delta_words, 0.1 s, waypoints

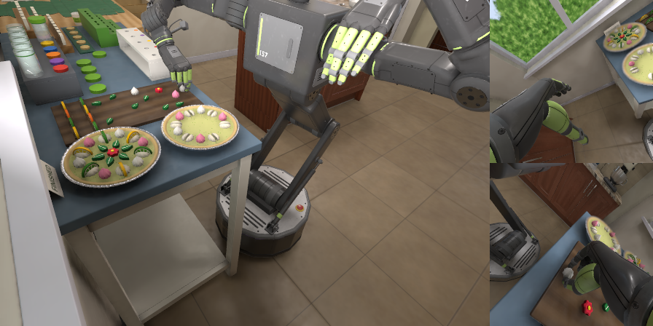R -183 452 875, 1 100 -1, 72 -2 -69, 12, tips 15 27 124, 15 64 126, 7 43 74, -10 40 66, -21 39 59. L 210 193 507, 0 100 0, 69 0 73, 96, tips 15 12 123, 21 -106 124, 4 -106 125, -13 -107 122, -28 -104 102. Base. Camera 1339, 5 68 74, 100 -8 0

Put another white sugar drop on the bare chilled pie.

R up 4 tipaway 0 close 12t500505499i501494499m499500500r500500499l500500500 L near 1 B500500500
